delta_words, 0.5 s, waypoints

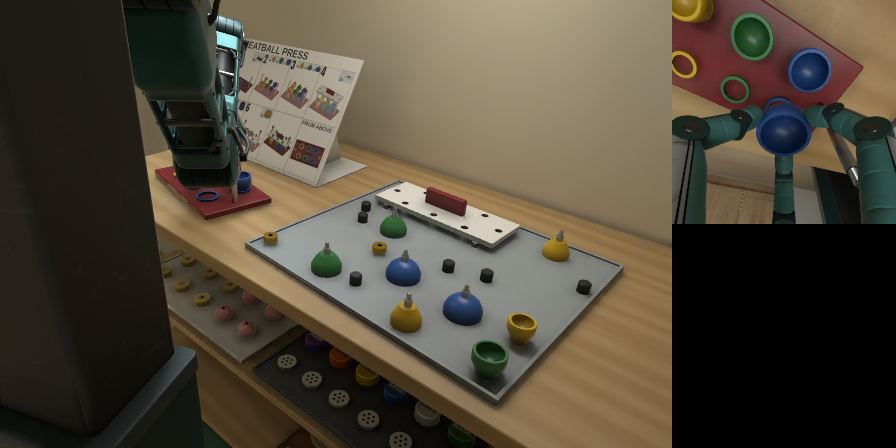R -234 360 971, 0 100 -1, 59 -1 -81, 43, tips 0 -30 152, 26 15 152, -26 15 152. Base. Camera 468, 2 47 88, 100 -3 0

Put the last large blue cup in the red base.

R left 14 down 35 near 19 tipaway 1 ccw 2 close 14t500512496i483491493m517491493 B500500500
